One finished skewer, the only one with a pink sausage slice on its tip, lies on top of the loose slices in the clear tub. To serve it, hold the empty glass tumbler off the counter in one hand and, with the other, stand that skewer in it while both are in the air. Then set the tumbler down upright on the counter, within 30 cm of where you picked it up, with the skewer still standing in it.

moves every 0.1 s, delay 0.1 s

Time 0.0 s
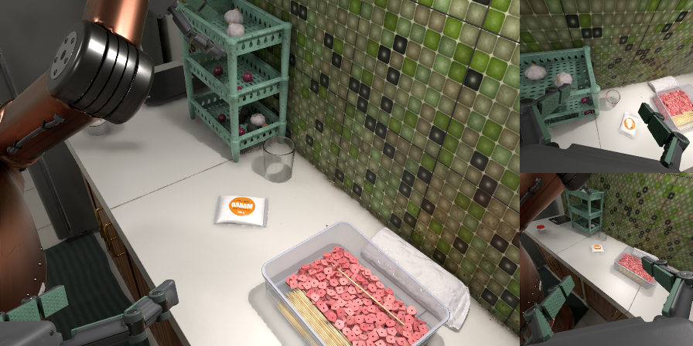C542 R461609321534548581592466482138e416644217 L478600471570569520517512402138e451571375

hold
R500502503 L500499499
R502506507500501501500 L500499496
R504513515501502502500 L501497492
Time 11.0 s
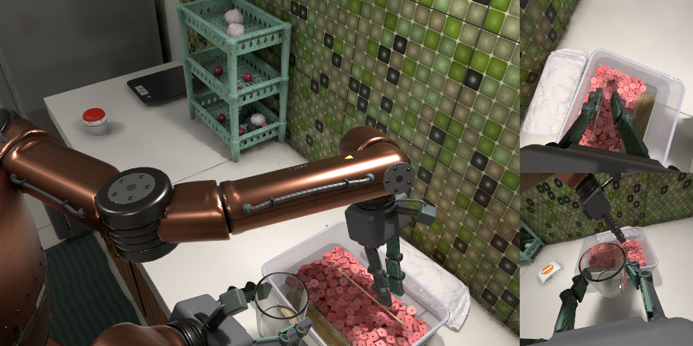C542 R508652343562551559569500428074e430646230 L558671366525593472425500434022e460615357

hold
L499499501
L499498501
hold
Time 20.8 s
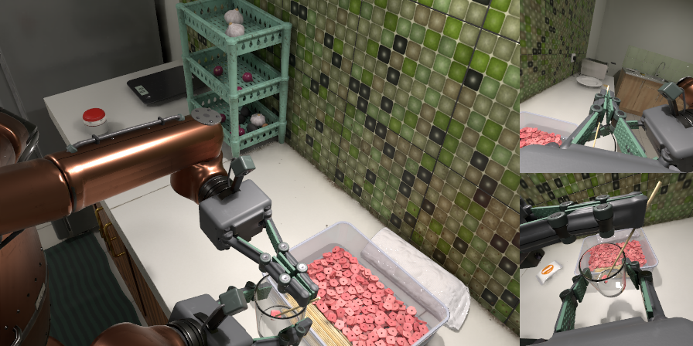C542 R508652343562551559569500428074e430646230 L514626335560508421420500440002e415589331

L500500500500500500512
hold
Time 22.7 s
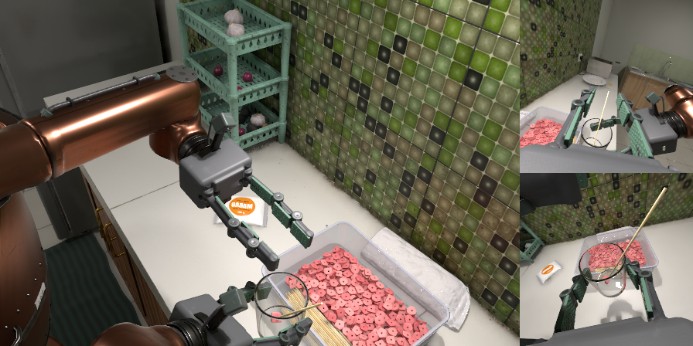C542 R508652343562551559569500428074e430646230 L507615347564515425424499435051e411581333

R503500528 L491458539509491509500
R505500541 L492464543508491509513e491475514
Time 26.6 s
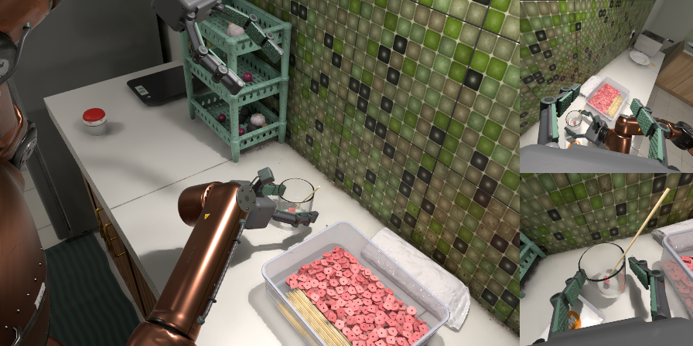C542 R519679427566551555564500423096e453652307 L498587411571557458449500414110e418555358

R484493486
R477488481500500500503
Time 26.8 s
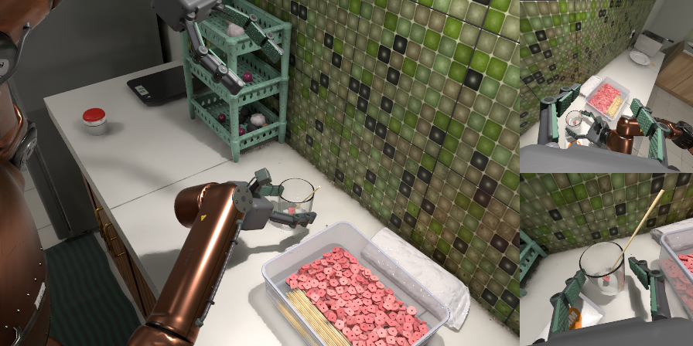C542 R518678426566551555564500423096e453652306 L498587411571557458449500414110e418555358

R470483475500500500503
R464477471500500500516
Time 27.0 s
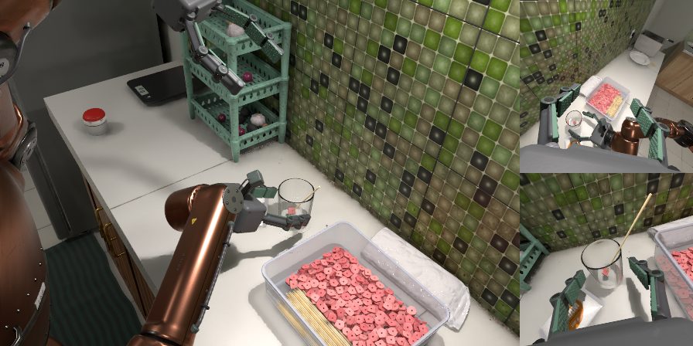C542 R514676422566551555564500423099e453652302 L498587411571557458449500414110e418555358

R460473467
R460471467499500500521
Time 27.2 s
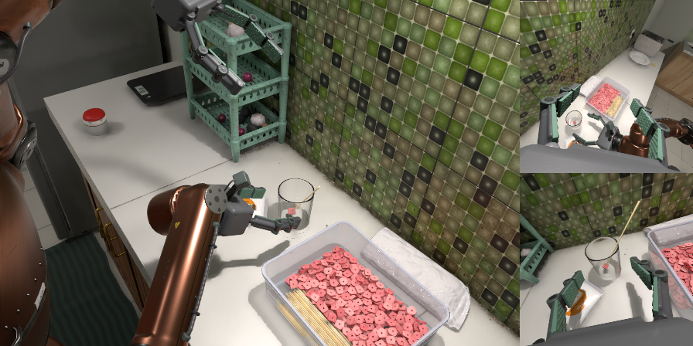C542 R507672417566551555564500423106e454652296 L498587411571557458449500414110e418555358

R463472469
R470477475499500501507
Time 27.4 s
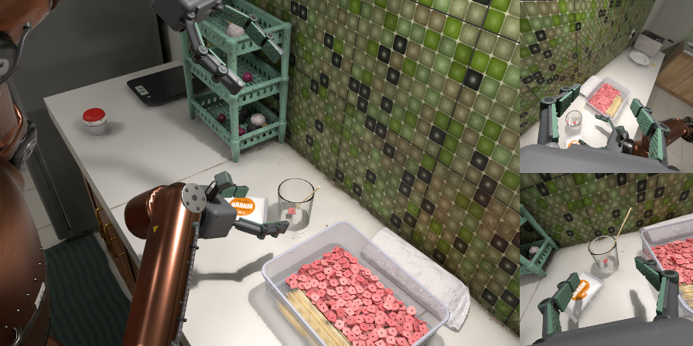C542 R500667411567551555564500423123e454651290 L498587411571557458449500414110e418555358

R478484482
R487491490
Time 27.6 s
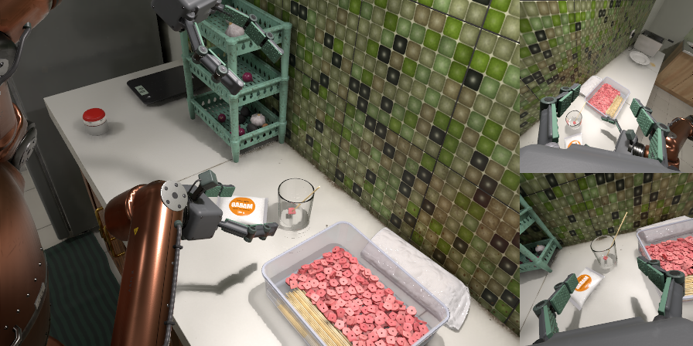C542 R495663407566551555564500423125e454649286 L498587411571557458449500414110e418555358

R493495496
R498498499500500500500
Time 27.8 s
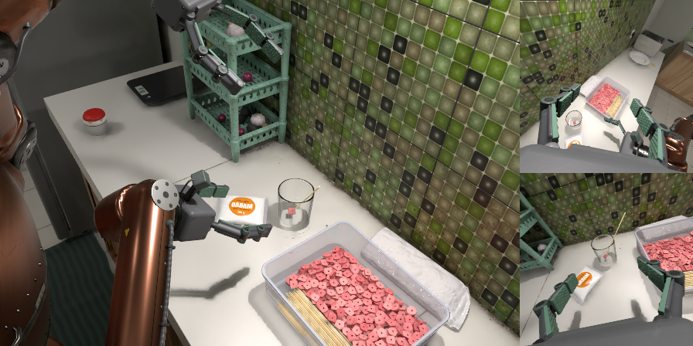C542 R493661405566552555564500423125e454649284 L498587411571557458449500414110e418555358

R499499500
hold
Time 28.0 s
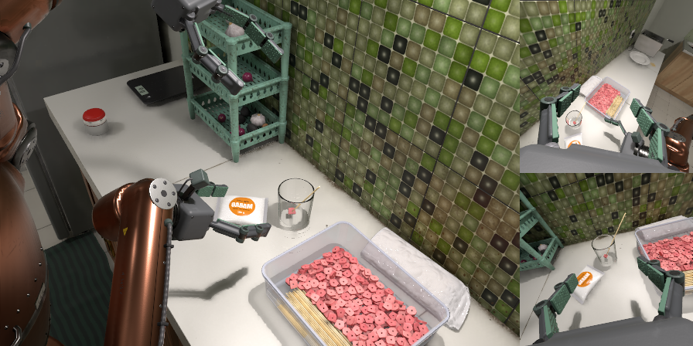C542 R492661405566551555564500423125e454648284 L498587411571557458449500414110e418555358

hold
hold
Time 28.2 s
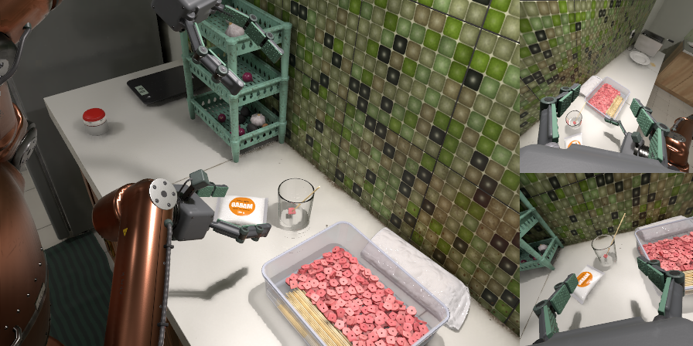C542 R492661405566551555564500423125e454648284 L498587411571557458449500414110e418555358

hold
hold
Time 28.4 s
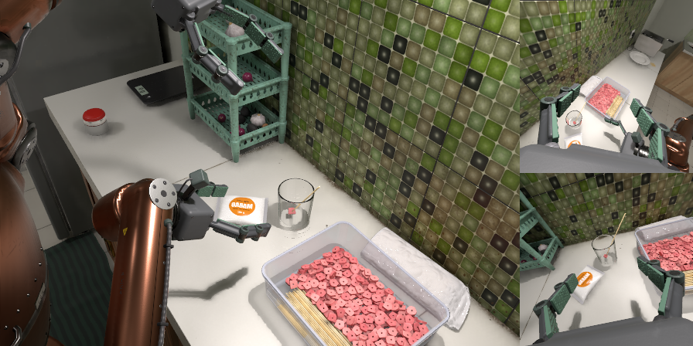C542 R492661405566551555564500423125e454648284 L498587411571557458449500414110e418555358

hold
hold
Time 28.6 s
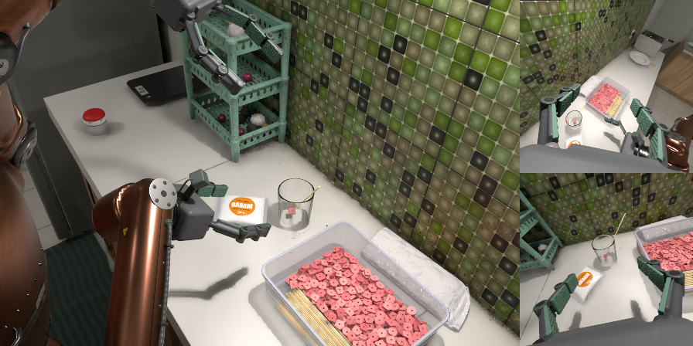C542 R492661405566551555564500423125e454648284 L498587411571557458449500414110e418555358

done
